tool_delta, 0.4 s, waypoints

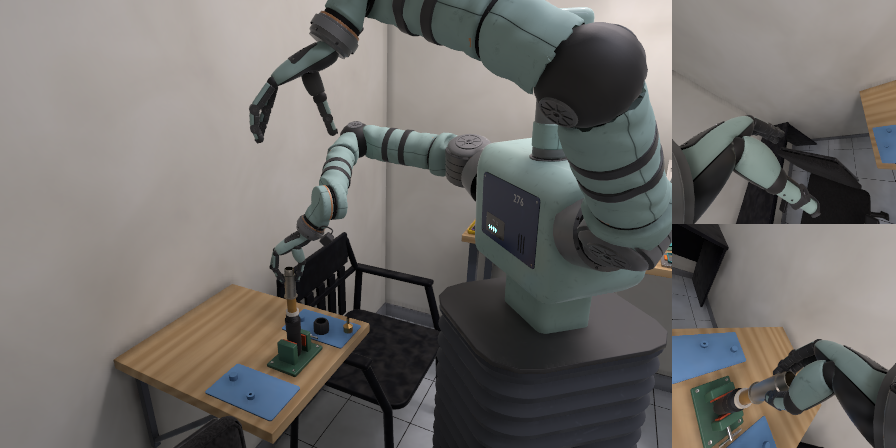R -122 497 944, 0 100 3, -100 0 6, 19, tips 13 23 104, 21 53 105, 6 54 105. L -57 109 629, 0 100 0, 98 0 20, 81, tips 13 10 103, 18 -89 104, 3 -90 105. Base. Camera 722, -1 36 93, 100 3 0

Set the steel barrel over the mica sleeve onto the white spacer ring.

R501500522500500500485t501515496i498492498m500493497 L500500500500500500500 B501500500
